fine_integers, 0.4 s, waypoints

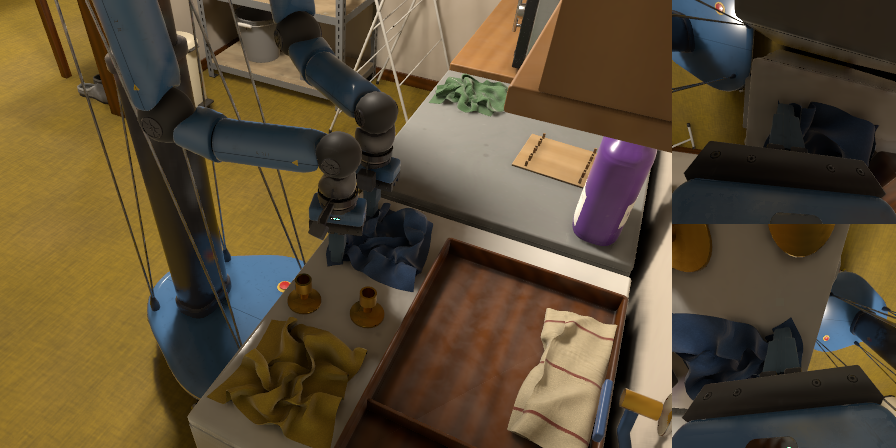R 432 -170 864, 0 0 -100, -96 -28 0, 0. L 433 -21 863, 0 0 -100, 100 4 0, 0. Base. Camera 770 -835 1610, -34 66 -67, 89 46 0
43182,-17038,86428,25118,-18810,3,0,43336,-2102,86334,21767,22617,36,0,0,0,0

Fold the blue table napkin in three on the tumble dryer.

43379,-17052,86399,25102,-18812,-19,424,43506,-2049,86306,21782,22634,33,67,-3,2,0
